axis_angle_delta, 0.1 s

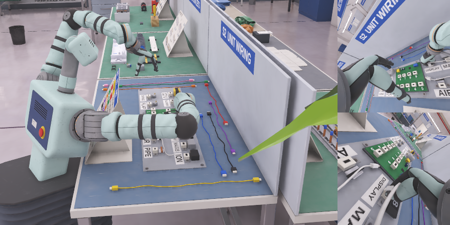R 556 -128 838, 1 0 -100, 50 87 0, 5, tips 14 27 104, 13 52 106, 6 38 55. L 467 -15 1102, 0 0 -100, -100 0 0, 81, tips 13 10 103, 18 -89 104, 3 -89 105. Base. Camera -397 -1416 1660, 52 75 -42, 82 -58 -2

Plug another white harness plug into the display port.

right position: 0.1 -0.1 0.0; rotation: -0.78 -0.54 -0.32 0.1; gripper: 0.0; thumb: 0.0 0.5 -0.1; index: 0.1 -0.6 -0.1; middle: 0.0 0.0 0.0
left position: 0.0 0.0 0.0; rotation: -0.04 1.00 -0.02 0.1
base: 0.0 0.0 0.0
